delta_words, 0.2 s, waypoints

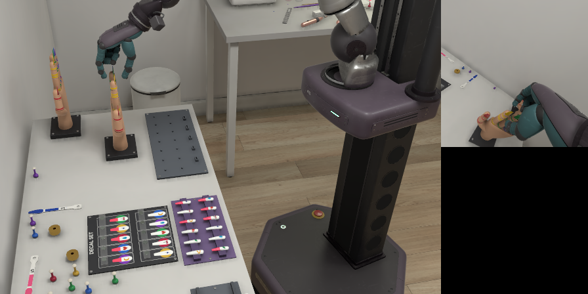R -253 616 1161, -12 99 -3, -97 -12 -21, 21, tips 15 22 124, 15 72 126, 7 43 74, -10 40 66, -22 39 60. Base. Camera 1629, 1 58 81, 100 -1 0

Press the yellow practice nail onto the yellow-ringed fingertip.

R up 13 open 11t500493500i500507500m500500500l500500500
